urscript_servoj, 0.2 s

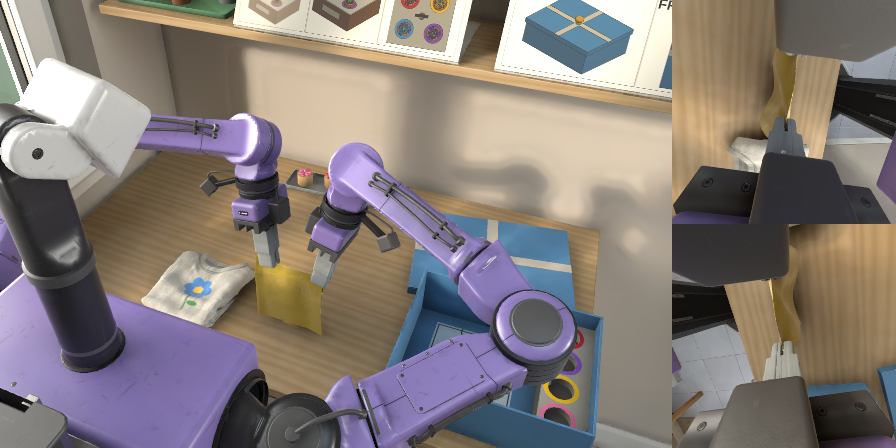R joints 110 51 88 114 -24 -111 13, 400 -128 140, -16 20 -97, 98 -3 -17, 2. L joints 116 21 81 97 -23 -98 8, 406 -28 140, -18 -17 -97, -98 9 17, 2. Torso joints 567. Base. Camera -247 -410 841, 71 28 -64, 38 -93 1
servoj([1.9185, 0.8942, 1.5370, 1.9940, -0.4124, -1.9322, 0.2332]) # right
rq_move(250) # right
servoj([2.0256, 0.3651, 1.4152, 1.6952, -0.4052, -1.7043, 0.1384]) # left
rq_move(249) # left
set_torso([0.567])
set_base([0.000, 0.000, 0.0000])

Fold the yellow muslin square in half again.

rq_move(247) # right
rq_move(255) # left
set_base([0.000, 0.000, 0.0003])
